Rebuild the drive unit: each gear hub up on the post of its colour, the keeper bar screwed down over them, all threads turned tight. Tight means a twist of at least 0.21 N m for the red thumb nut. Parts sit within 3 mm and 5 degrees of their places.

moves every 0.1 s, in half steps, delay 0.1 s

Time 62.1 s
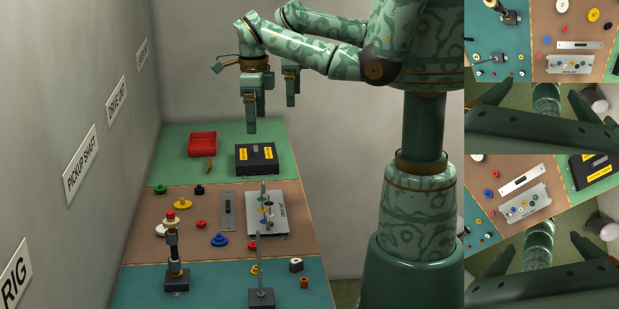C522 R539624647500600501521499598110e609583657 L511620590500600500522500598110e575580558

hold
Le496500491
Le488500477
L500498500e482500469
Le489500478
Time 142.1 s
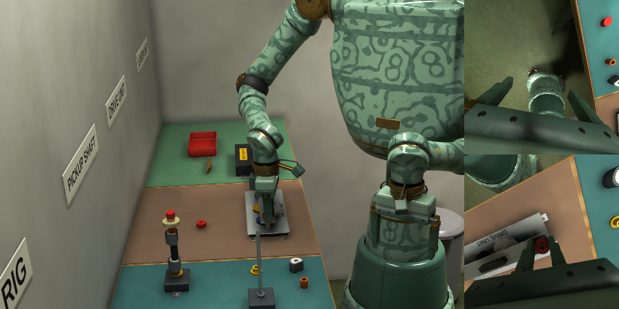C522 R518691603501600499462499408027e513623675 L584674531500600500418500557110e640635574

R488500511504622502500e535522506
R490500510504622502500e538522504
R491500512504622499500e541524502
R492500513504622499500e546524501
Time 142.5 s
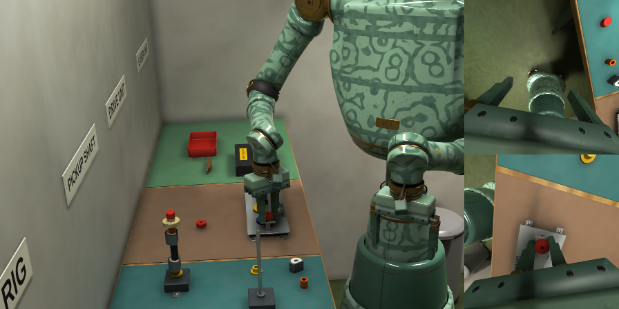C522 R517691603501600498404500473027e521628676 L584675531500600500418500557110e640635574

R495500514504620499500e550524497
R497500512504620499500e555524494
R500500513504622499500e560526490
R501500512503622498500e566524485
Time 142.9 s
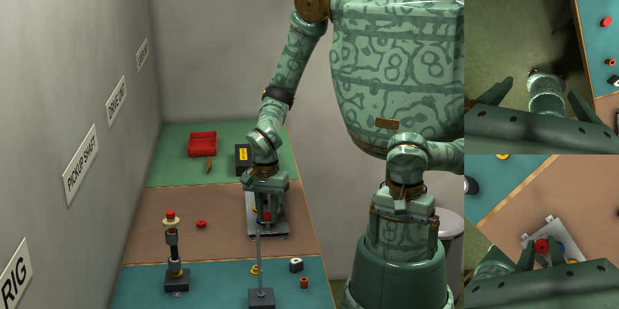C522 R516691603499600499418500558027e533633674 L584675531500600500418500557110e640636574

R503500510503622498500e572522479
R503500508503622498500e577520473
R505500506500620497500
R505500504500620497500
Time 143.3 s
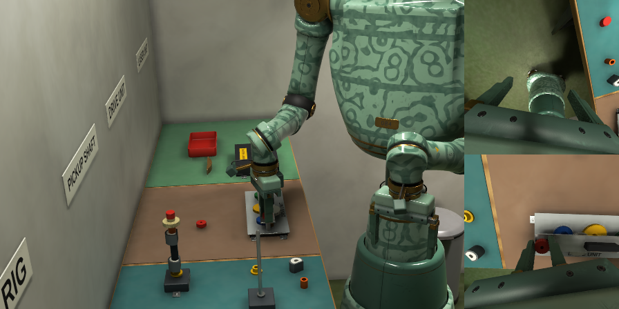C522 R515691604499600500494500600027e549637669 L584674531500600500418500557110e640635574

R505500504500614497500
R506500501500572497500
R506500501500528497500
hold
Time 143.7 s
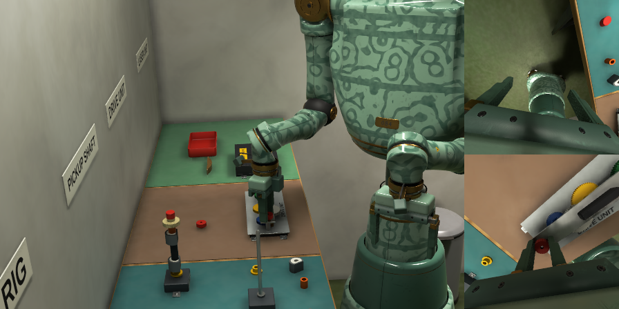C522 R515691605499600500546500589027e559638662 L584674531500600500418500557110e640635574

hold
R504500499499452498510e467498522
R503500500499402498500
R501500504500384500500
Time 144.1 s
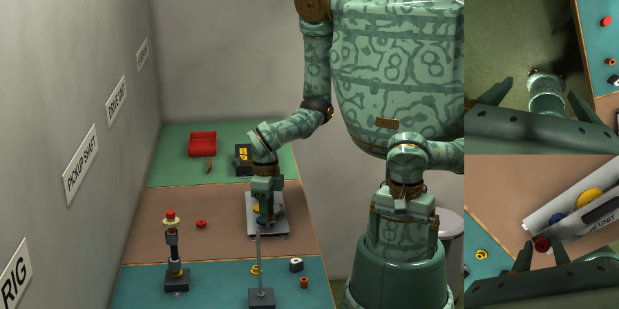C522 R516691604499600500512501599037e552638667 L584674531500600500418500557110e640635574

R499500506500384500500e420486540
R499500506500382500500
R500500503500382500500
R500500503500384500500
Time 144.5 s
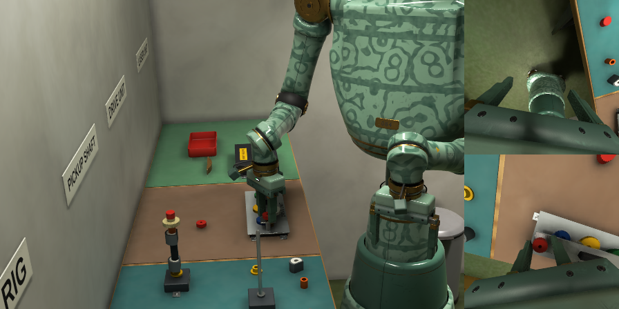C522 R516691605500600500430500571037e536634674 L584674531500600500418500557110e640636574

R500500503500382500500
R500498503500382500500
R498498501500382500500
R500500500500382500500
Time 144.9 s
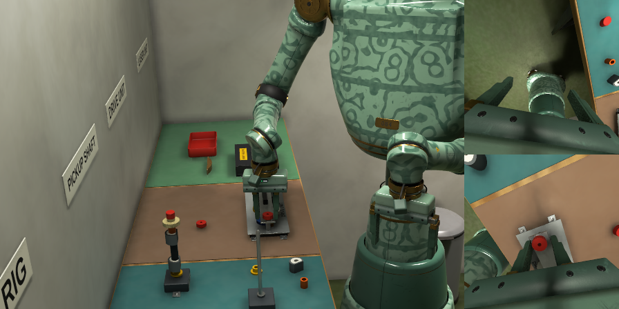C522 R516691605500600500401500489037e522628676 L584674531500600500418500557110e640636574

R500500500500382500500
R500498500500382500500e466478498
R500498500500384500500
R500498500500382500500
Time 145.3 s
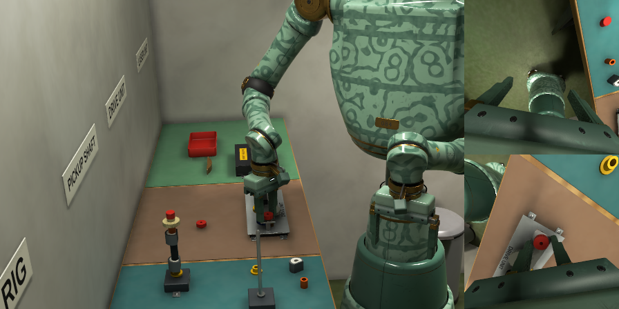C522 R516691605500600500446500416037e514623676 L584674531500600500418500557110e640635574

R498500501500382500500
R498500501499382498500
R500498500499382498500e478484497
R500498500500382500500
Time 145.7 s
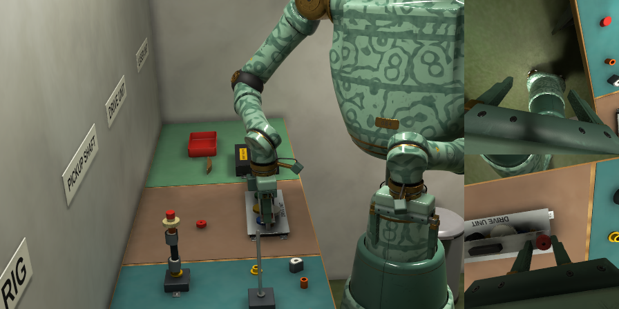C522 R516691605500600500532500405037e507619674 L584674531500600500418500557110e640635574

R502498503500382500500
R501498504500382500500
R500498503500382500500
R498500501500380500500
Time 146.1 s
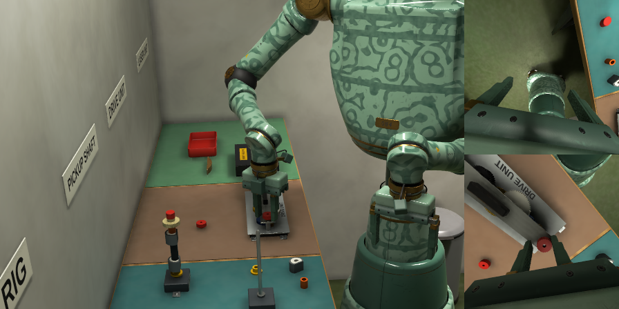C522 R516691605500600500594500465037e503615672 L584674531500600500418500557110e640636574

R498500501500396500492
R500498500500480500500e502500503
R497498500500570500468
R494498499498612501500
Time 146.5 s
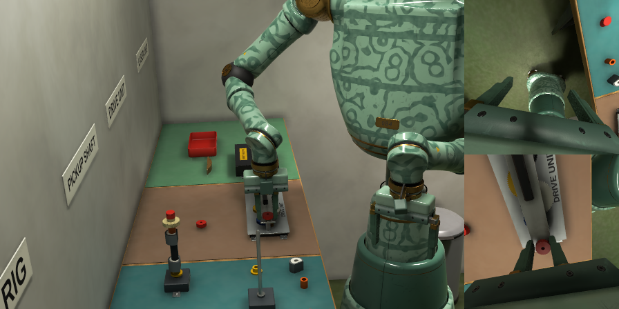C522 R517691605501600500599499483027e502614672 L584674531500600500418500557110e640635574

R490498500500622503500
R489498498501622502500
R487498500501622502500e523518510
R486498501501624502500e526520511
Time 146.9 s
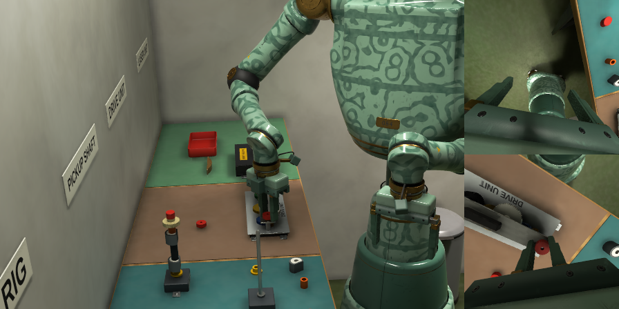C522 R518691604502600500549499413027e507618674 L584674531500600500418500557110e640635574

R485498504502622503500e526518511
R484498505502622503500e524518509
R483498508504622505500e526518508
R483498510504622505500e530520507
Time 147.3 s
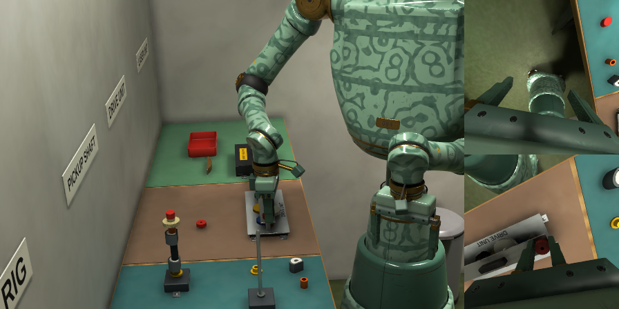C522 R518691603502600499462500407027e513622675 L584675530500600500418500557110e640636574

R486500511505622504500
R488500511504622502500
R491500512506622501500
R492500513506622501500e546524501
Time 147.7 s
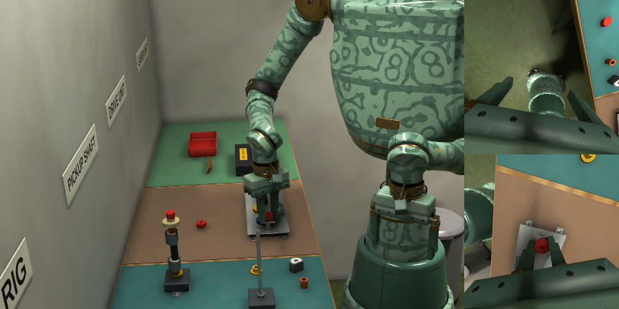C522 R517691603500600498404500473026e520627676 L584675531500600500418500557110e640635574

R494500512504620499500e554526499
R495500514504620499500e556526495
R497500512503622498500e558526491
R498500511503622498500e563524488
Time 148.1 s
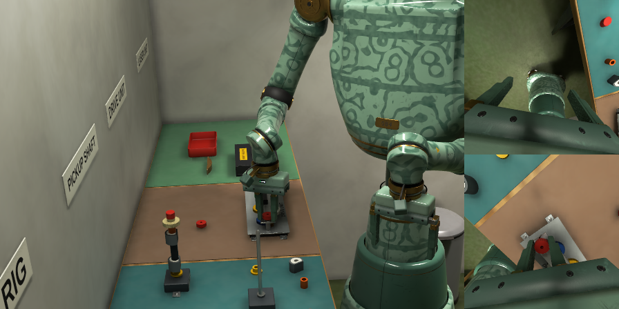C522 R516691603500600499418500558026e532633675 L584675531500600500418500557110e640636574

R500498510503622498500e568522481
R502498509503622498500e574520475
R500498507502620499500e576518468
R502498506502620499500
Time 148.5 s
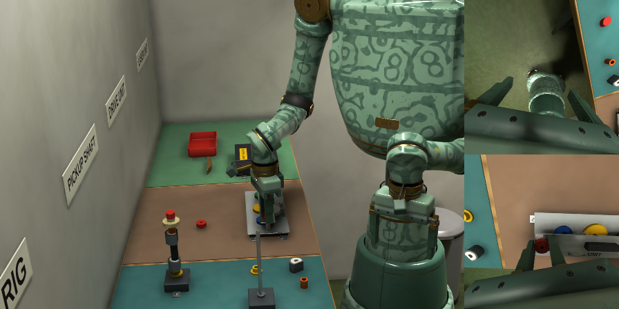C522 R516691604499600500494500600026e547637669 L584674531500600500418500557110e640635574

R502498503500614497500
R502498503500574497500
hold
hold
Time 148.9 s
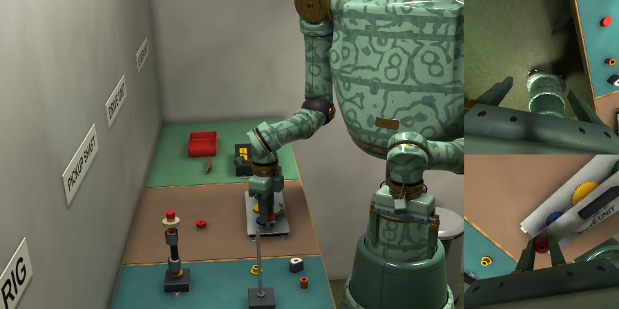C522 R516691605499600500546500589026e558638663 L584674531500600500418500557110e640635574

hold
hold
R501498502500510500500
R503498500500518500500
R503498500500518500500
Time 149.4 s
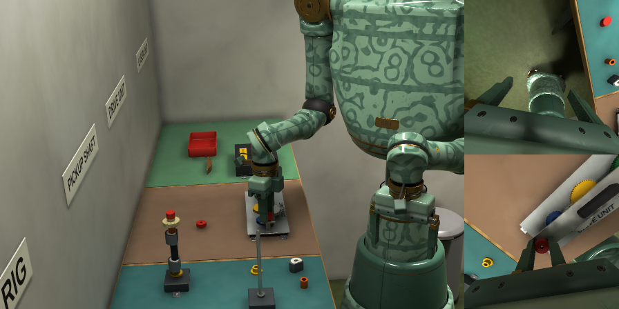C522 R516691605500600500550500586026e559639662 L584674531500600500418500557110e640635574

R502498499499514498500
R502498499499510498500
R502498499500504500500
hold
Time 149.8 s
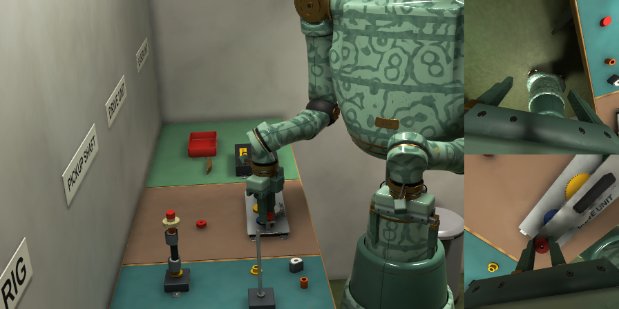C522 R516691605500600500558500581026e561639661 L584674531500600500418500557110e640635574

hold
R500498500500456500511e467500522
R500496500500412500500
R500498503500396500500
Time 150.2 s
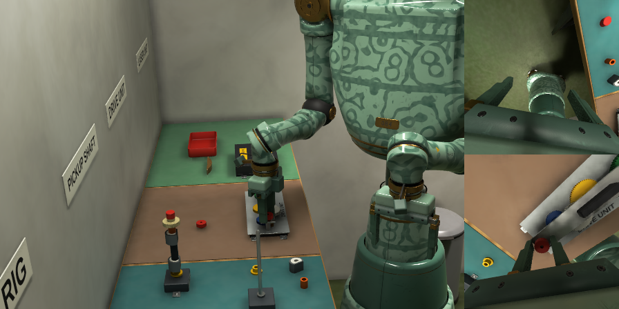C522 R516691605500600500529500596037e554638665 L584674531500600500418500557110e640636574

R500500503500396500500
R500500503500396500500e429484535
R500500503500396500500
R500500503500396500500
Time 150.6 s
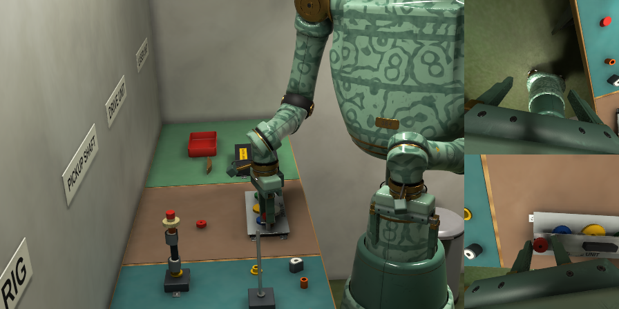C522 R516691605500600500452500588037e540635673 L584674531500600500418500557110e640635574

R500500503500396500500
R500498500499396498500
R500498500499398498500
R498500501500398500500
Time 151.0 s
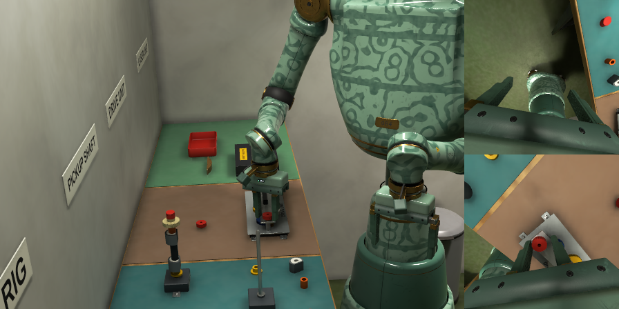C522 R516691605500600500404500528037e527630676 L584674531500600500418500557110e640635574

R498500501500412500492
R500498500500488500500
R503498500500572500463
R499498498500612500500e555526494
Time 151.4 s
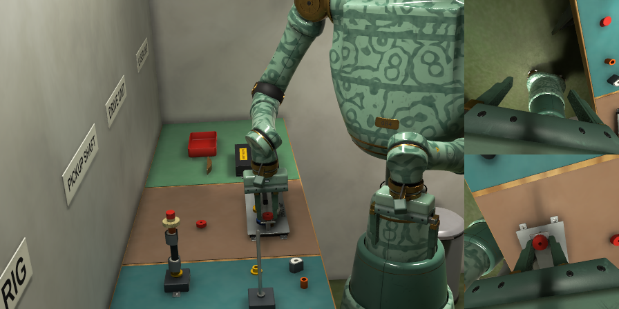C522 R517691605501600500401500516026e525629676 L584674531500600500418500557110e640635574

R493498498500622500500
R493498498501624502500
R492498499501624502500
R493498500501624502500
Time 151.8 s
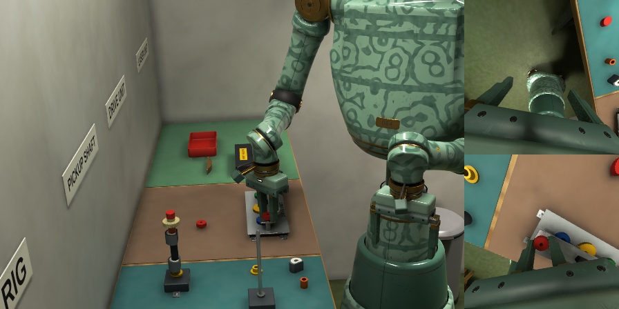C522 R517691604501600500450500587028e539635673 L584674531500600500418500557110e640635574

R494500502501624502500
R497500502500624500500
R500500503500614500500
R500500503500572500500
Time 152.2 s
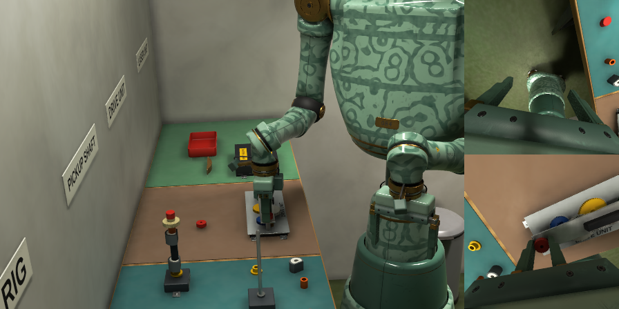C522 R516691605500600500536500593028e555638665 L584674531500600500418500557110e640635574

hold
hold
hold
R501500502500510500500
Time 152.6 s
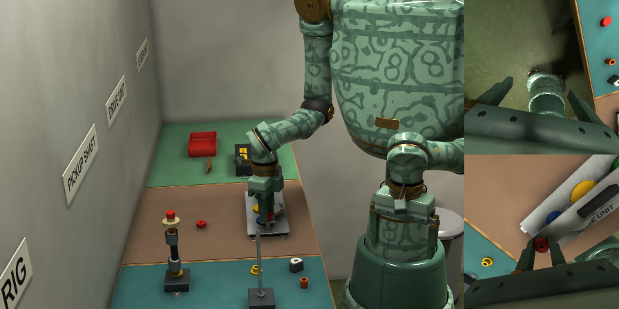C522 R516691605500600500546500589027e557638664 L584674531500600500418500557110e640635574

R501500502500518500500
R500500500500518500500
R500500500500516500500
hold
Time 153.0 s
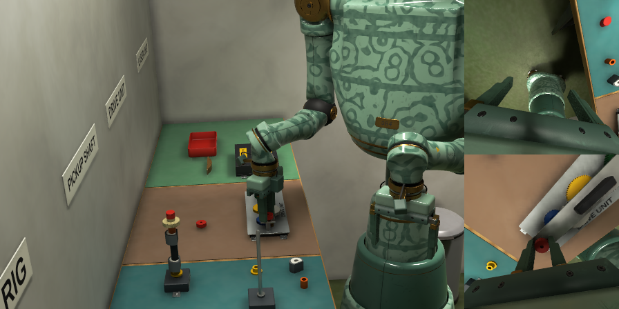C522 R516691605500600500557500582027e559638662 L584674531500600500418500557110e640635574

hold
R500500500500502500510
hold
hold
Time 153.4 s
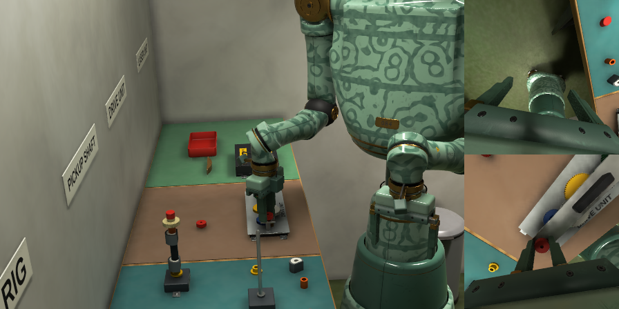C522 R516691605500600500558500581036e559639662 L584674531500600500418500557110e640635574

hold
R500494500
R497470502
R490450503500492500500
R472462509500452500503e464500509
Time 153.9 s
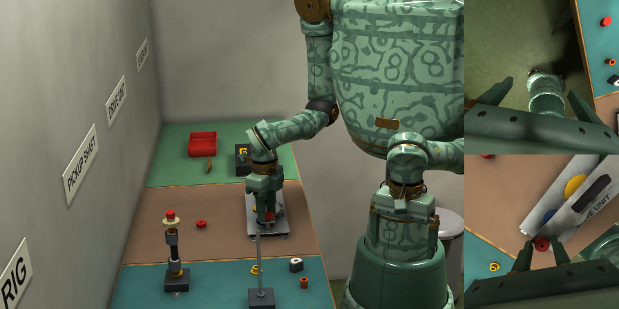C522 R515687605500600500558500582036e561639660 L584674531500600500418500557110e640635574

R454486515500412500500e418496541
R443504520500394500500
R440508520500390500500
R442510519498392501500
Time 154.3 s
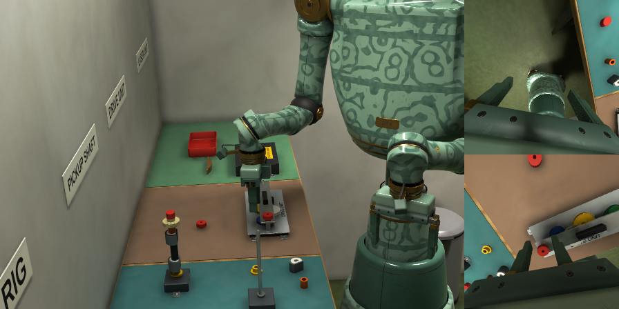C522 R505684608500600500496500600039e541636669 L584674531500600500418500557110e640635574

R444510519498392501503
R444512519500390500500
R443512520500390500500
R443512520498392501500
